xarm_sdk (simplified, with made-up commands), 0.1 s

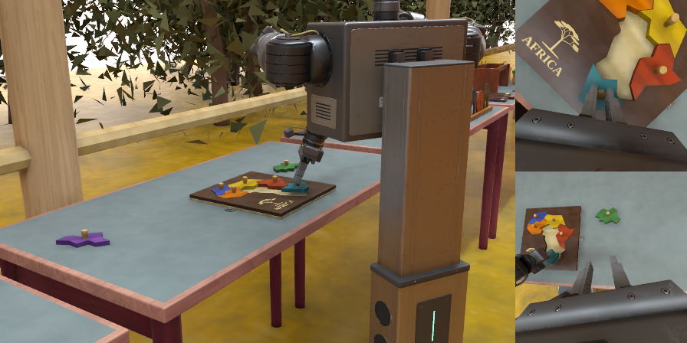R 527 -223 297, 39 36 -85, 69 -73 0, 32. L 412 53 65, 15 34 -93, 90 -43 0, 15. Base. Camera -1115 872 558, 88 -39 -26, -41 -91 -2
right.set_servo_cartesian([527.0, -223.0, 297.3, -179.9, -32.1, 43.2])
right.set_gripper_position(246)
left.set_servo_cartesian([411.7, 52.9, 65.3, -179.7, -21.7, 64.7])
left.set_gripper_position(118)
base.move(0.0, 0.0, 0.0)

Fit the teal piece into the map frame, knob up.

right.set_servo_cartesian([527.0, -223.2, 297.2, -179.9, -32.1, 43.2])
left.set_servo_cartesian([411.7, 52.7, 60.7, -179.7, -21.7, 65.1])
left.set_gripper_position(0)
